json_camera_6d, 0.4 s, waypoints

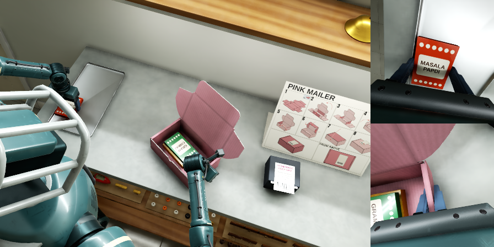R 94 177 1266, 31 21 93, 67 65 -37, 10. L -502 -78 1399, -9 54 84, 96 27 -7, 79. Base. Camera 1186, 7 -54 -84
{"right": {"position": [0.094, 0.177, 1.266], "rotation": [0.678, -0.733, -0.063, 0.667, 0.649, -0.367], "gripper": 0.010}, "left": {"position": [-0.502, -0.078, 1.399], "rotation": [0.264, -0.800, 0.539, 0.960, 0.270, -0.070], "gripper": 0.079}, "base": [0.000, 0.000, 0.000]}

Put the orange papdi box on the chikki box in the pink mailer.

{"right": {"position": [0.094, 0.177, 1.266], "rotation": [0.681, -0.729, -0.061, 0.665, 0.652, -0.365], "gripper": 0.009}, "left": {"position": [-0.500, -0.079, 1.396], "rotation": [0.268, -0.798, 0.541, 0.961, 0.264, -0.086], "gripper": 0.074}, "base": [0.000, 0.000, 0.000]}
